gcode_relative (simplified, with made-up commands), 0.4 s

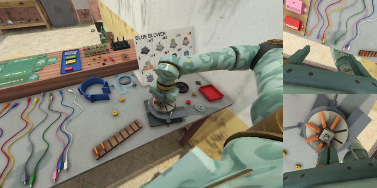R 375 -288 101, 1 -2 -100, -90 -44 0, 4. L 448 347 292, 0 0 -100, 0 -100 0, 110. Base. Head -31 47. Camera 147 -41 522, 58 -35 -73, -51 -86 0

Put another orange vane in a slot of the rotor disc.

T1 G91 G1 X0.4 Y-0.6 Z-1.4 A0.5 B0.2 C0.0 S0.0
